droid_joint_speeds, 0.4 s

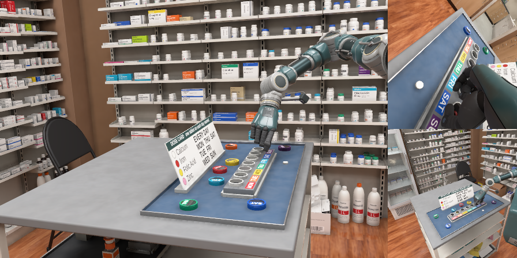R joints 37 98 -58 125 108 -38 -57, 372 -289 45, 15 -8 -99, 38 93 -2, 15, tips 17 26 107, 17 68 108, 7 44 74, -10 40 66, -21 39 60. Torso joints 705. Base. Camera 701 883 379, -9 -97 -21, -99 10 -5

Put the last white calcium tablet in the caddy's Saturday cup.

[-0.09, 0.02, -0.11, 0.09, 0.19, -0.08, -0.12, 0.84, -0.001, 0.001, -0.003, 0.000, 0.000, 0.000, 0.000, 0.000, 0.000, 0.000, 0.000, 0.000, 0.000, 0.000, 0.000, 0.000, 0.000, 0.000, 0.000]
